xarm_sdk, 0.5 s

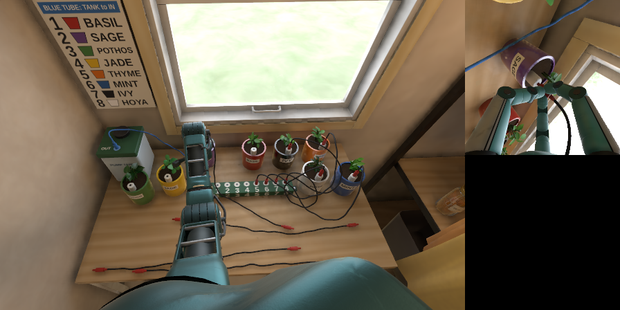R 611 -333 156, 60 -46 -65, 49 -43 76, 2, tips 0 -5 145, 10 6 150, -10 6 150. Base. Head -40 52. Camera 86 -48 834, 48 -40 -78, -65 -76 0
arm.set_servo_cartesian([611.4, -333.4, 155.7, 130.6, -1.9, 50.9])
arm.set_gripper_position(12)
arm.move_thumb(0.0, -4.7, 145.1)
arm.move_index(9.9, 5.7, 149.9)
arm.move_middle(-10.3, 6.0, 149.8)
base.move(0.0, 0.0, 0.0)
head.move(-40.2, 51.6)

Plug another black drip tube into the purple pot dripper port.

arm.set_servo_cartesian([611.4, -334.0, 142.5, 131.0, -1.8, 50.9])
arm.set_gripper_position(133)
arm.move_thumb(0.0, -4.4, 144.6)
arm.move_index(-24.9, -13.2, 117.0)
arm.move_middle(24.5, -12.9, 117.0)
head.move(-40.1, 51.6)
